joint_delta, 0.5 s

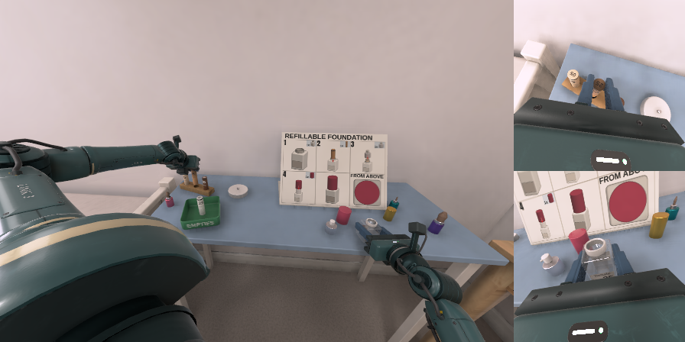R joints 36 -1 -34 73 -135 29 -25, 633 95 798, 68 71 -21, 72 -69 0, 44. L joints 57 108 -72 92 -116 36 49, 378 734 873, 56 51 -65, 68 -73 0, 20. Torso joints 255. Base. Head 44 28. Camera 94 64 1212, 63 62 -46, 70 -71 0

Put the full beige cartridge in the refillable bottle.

R500500500499501500500477 L533513611555561620418490 B500500500
